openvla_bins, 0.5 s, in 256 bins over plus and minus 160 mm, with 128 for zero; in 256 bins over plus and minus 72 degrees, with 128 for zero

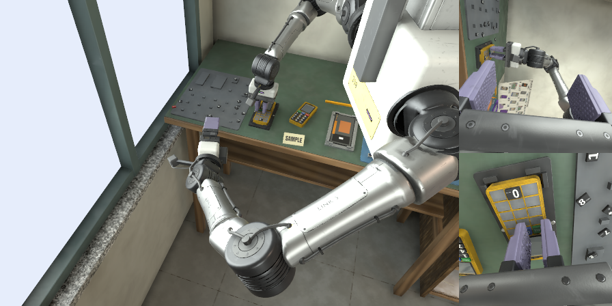R 119 -171 1353, -1 67 74, -94 -25 21, 17. L -48 -52 1047, 9 -74 67, 1 -67 -74, 94. Base. Camera 1787, 1 -67 -74

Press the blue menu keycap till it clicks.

128 133 132 128 128 128 45 128 128 128 128 128 128 255 128 128 128
